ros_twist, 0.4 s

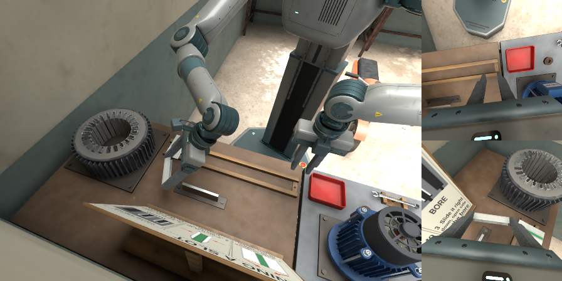R 745 -67 99, 44 -39 -81, -70 -71 -3, 105. L 472 232 128, 0 -1 -100, -39 92 -1, 32. Base. Camera 919 258 670, -48 -42 -77, -68 73 2

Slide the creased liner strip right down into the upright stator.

right_twist: {linear: {x: -0.130, y: 0.027, z: 0.027}, angular: {x: 0.74, y: 0.53, z: -0.21}}
right_gripper: {position: 0.101}
left_twist: {linear: {x: 0.000, y: 0.000, z: 0.000}, angular: {x: 0.00, y: 0.00, z: 0.00}}
left_gripper: {position: 0.032}
cmd_vel: {linear: {x: 0.000, y: 0.000}, angular: {z: 0.000}}
